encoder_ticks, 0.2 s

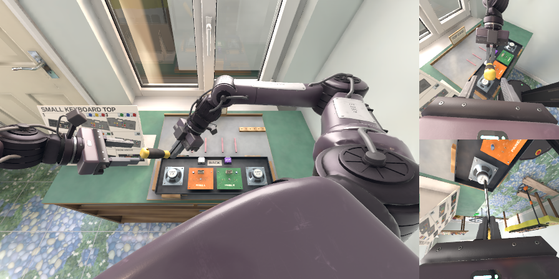R joints 65 59 -78 114 -51 14 52, 428 -65 235, 0 71 -71, -100 0 0, 5. L joints 110 57 -112 121 -37 24 74, 429 44 335, 0 -71 -71, -100 0 0, 54. Torso joints 772. Base. Head -30 55. Camera 118 -36 731, 49 -29 -82, -50 -87 0
2791,2725,1164,3343,1466,2202,2638,5,3295,2701,775,3419,1625,2323,2886,54,772,0,0,2048,1706,2674

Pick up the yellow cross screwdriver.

2791,2725,1165,3344,1466,2203,2638,0,3292,2698,774,3419,1627,2319,2887,54,771,0,0,2048,1706,2674
